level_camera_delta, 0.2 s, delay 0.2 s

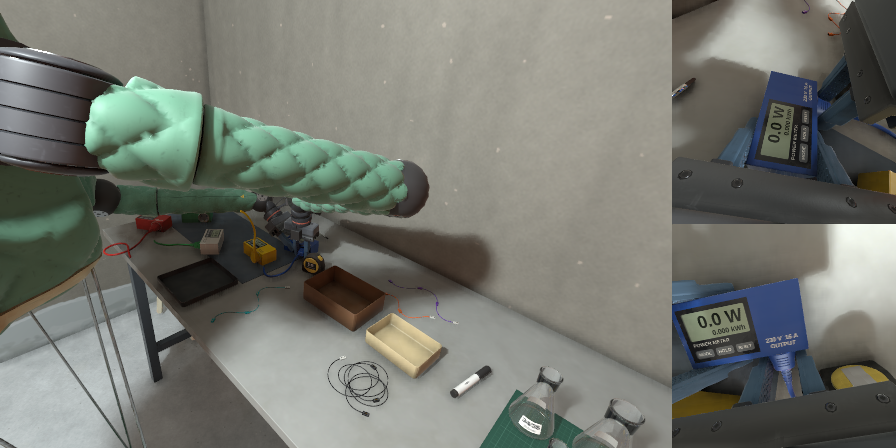R -72 650 1092, 3 100 6, 91 0 -40, 28. L -94 651 1154, 69 63 -35, -44 -2 -90, 60. Base. Camera 674, 3 44 90, 100 -7 0

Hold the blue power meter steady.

R499500500500500500510 L499500500500500500515
